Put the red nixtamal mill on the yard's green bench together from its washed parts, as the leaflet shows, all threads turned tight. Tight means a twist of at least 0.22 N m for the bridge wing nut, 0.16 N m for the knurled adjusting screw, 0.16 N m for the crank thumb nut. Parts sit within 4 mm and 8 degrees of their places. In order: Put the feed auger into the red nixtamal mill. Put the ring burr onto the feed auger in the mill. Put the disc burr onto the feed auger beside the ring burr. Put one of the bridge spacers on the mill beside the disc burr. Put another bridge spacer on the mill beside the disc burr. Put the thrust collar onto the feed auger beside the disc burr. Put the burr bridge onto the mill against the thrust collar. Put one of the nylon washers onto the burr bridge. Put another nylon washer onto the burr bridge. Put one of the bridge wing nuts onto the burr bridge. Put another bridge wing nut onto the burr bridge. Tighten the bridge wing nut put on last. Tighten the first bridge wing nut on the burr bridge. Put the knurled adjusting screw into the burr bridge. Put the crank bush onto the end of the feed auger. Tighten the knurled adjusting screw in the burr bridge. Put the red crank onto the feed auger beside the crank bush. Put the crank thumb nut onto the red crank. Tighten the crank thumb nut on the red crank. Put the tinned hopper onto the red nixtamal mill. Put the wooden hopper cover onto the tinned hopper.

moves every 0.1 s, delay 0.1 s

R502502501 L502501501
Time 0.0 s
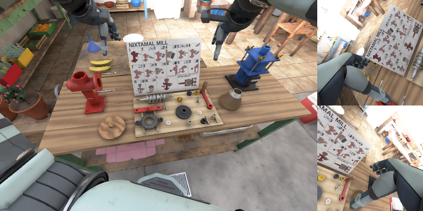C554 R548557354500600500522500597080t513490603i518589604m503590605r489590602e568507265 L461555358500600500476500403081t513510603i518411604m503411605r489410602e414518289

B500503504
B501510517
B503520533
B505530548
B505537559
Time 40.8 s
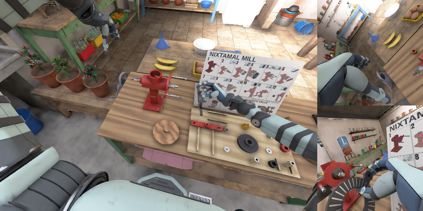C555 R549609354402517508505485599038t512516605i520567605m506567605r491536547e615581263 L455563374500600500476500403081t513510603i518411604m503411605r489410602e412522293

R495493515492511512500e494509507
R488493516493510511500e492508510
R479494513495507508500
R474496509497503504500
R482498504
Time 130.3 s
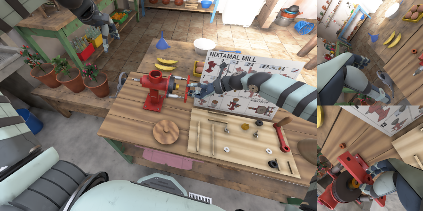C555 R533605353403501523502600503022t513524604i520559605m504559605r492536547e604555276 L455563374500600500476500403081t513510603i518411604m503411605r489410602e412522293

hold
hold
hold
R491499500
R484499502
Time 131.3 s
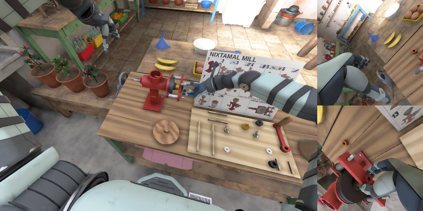C555 R526605355403501523502600502024t512524604i520560605m505560605r492536547e600555280 L455563374500600500476500403081t513510603i518411604m503411605r489410602e412522293

Rt500499500
Rt500499500i500499500m500500499
Rt500497500i500502500m500502500
Rt500492500i500506500m500506500r500499502
Rt500489500i500510499m500510499r500498505
Rt500490501m500507500r500498506
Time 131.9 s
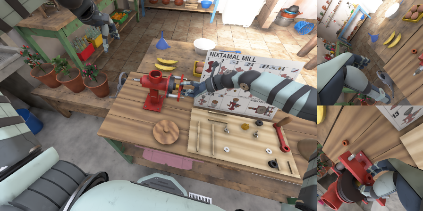C555 R526605355403501523502600503035t512518604i520566606m505566605r492535548e600555280 L455563374500600500476500403081t513510603i518411604m503411605r489410602e412522293

Rt500494500i500503500m500502500r500499505
Ri500498500m500498500r500500504
hold
Ri500498500
hold
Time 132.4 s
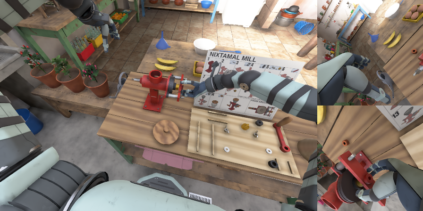C555 R526605355403501523502600503046t512510604i520569605m505569605r492534555e600555280 L455563374500600500476500403081t513510603i518411604m503411605r489410602e412522293

hold
R515499495
R529499492
R533499490
R528499491
R517499495
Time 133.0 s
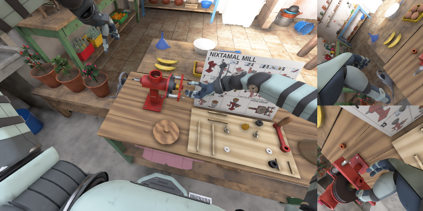C555 R535605352403501523502600503046t512510604i520569605m505569605r492534555e605555275 L455563374500600500476500403081t513510603i518411604m503411605r489410602e412522293

hold
hold
hold
hold
hold
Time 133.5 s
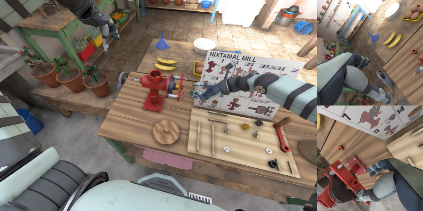C555 R540605352403501523502600503046t512510604i520569605m505569605r492534555e607555273 L455563374500600500476500403081t513510603i518411604m503411605r489410602e413522293

Ri500501500
Rt500495501i498506501m500491498
Rt500488501i496513501m499476484
Rt501483500i495517499m500471468
Rt500485498i495513497m501480464
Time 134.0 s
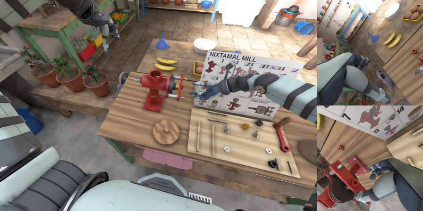C555 R540605352403501523502600503051t512501605i517579606m504550595r492534555e606555273 L455563374500600500476500403081t513510603i518411604m503411605r489410602e412522293

Rt500491498m501492476
hold
Rm500500496
Rm500500498
hold
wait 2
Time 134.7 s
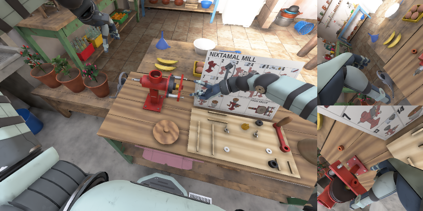C555 R540605352403501523502600503059t512490603i513586605m505537562r492534555e606555273 L455563374500600500476500403081t513510603i518411604m503411605r489410602e412522293

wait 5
R517502488501497492500t500504501i500499500
R534505477502494483500t500508500i499496500
R542505471503493479500t500511497i500493496
R543507469502493478500t500512491i500493491
R543507469502492477500t500511488i500493488e501477483
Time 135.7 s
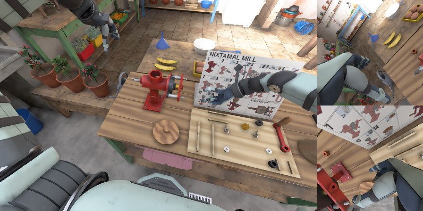C555 R554609342404524516526596507044t513500602i513577605m505537562r492534555e608546268 L455563374500600500476500403081t513510603i518411604m503411605r489410602e412522294

R544507469502492476500t500510490i500494489
R544508469502492476500t501510494i501492493
R543508469502492477500t500503498i500496497
R542508468502492477500t500503499i500497499
R542508468502492476500t500501500i500499500
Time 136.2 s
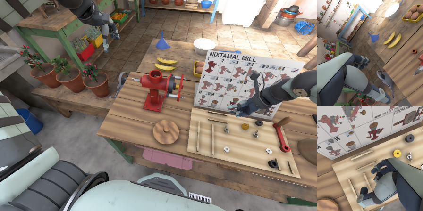C555 R578614325422562505562576517026t513513591i513567591m505537562r492534555e609534257 L455563374500600500476500403081t513510603i518411604m503411605r489410602e413522294

R542509469502493476500t500504499i500495499m500500499r500500499
R542509469502493477500t500499500i500499500m501500500r500499500
R541509469502492477500t501500500i500499500m501500500
R541510468502492476500t501506499i501493498m500500499r500500499
R541510468502493477500t500499500i500499500m499500500r500501500e507502482
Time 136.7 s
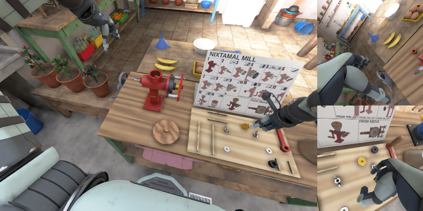C555 R602621309456590499585542531023t514515590i513564591m506537562r492533555e610528246 L455563374500600500476500403081t513510603i518411604m503411605r489410602e412522294

R541510468502493477500t500501500i500498500e509506481
R540512468502493477500t500498500i500503501m500500501r500500501e510508482
R537515471502493478500
R525521480502495485500
R512526490501498492500t500500501
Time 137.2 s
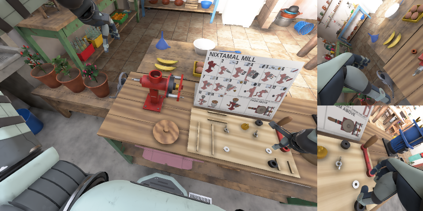C555 R626630292497600500590503544021t514516590i514563591m505537562r492534555e616533235 L455563374500600500476500403081t513510603i518411604m503411605r489410602e412522294

R504518496
hold
hold
hold
hold
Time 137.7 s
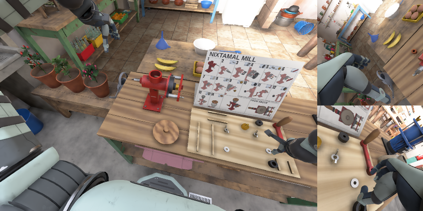C555 R627634291500600500590500544021t514516591i514563591m505537563r492534555e617536237 L455563374500600500476500403081t513510603i518411604m503411605r489410602e412522294

hold
hold
R499499501
hold
hold
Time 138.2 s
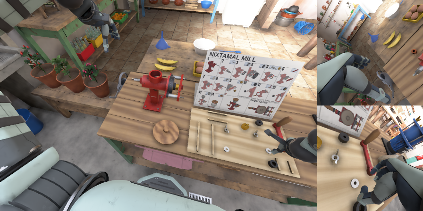C555 R627634292500600500590500544021t514516591i514563591m505537563r492534555e617536237 L455563374500600500476500403081t513510603i518411604m503411605r489410602e412522294

hold
R499512498500499500500
R499524498
R500523499
R500517500500500499500
R499513499
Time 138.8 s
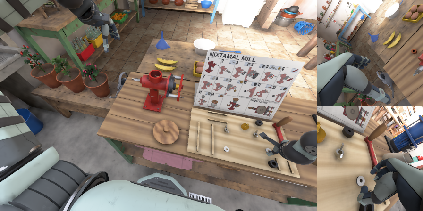C555 R626642292499600500589501545021t514516591i514563591m505537563r492534555e618540241 L455563374500600500476500403081t513510603i518411604m503411605r489410602e412522294

R499511498
R499507499
hold
hold
hold
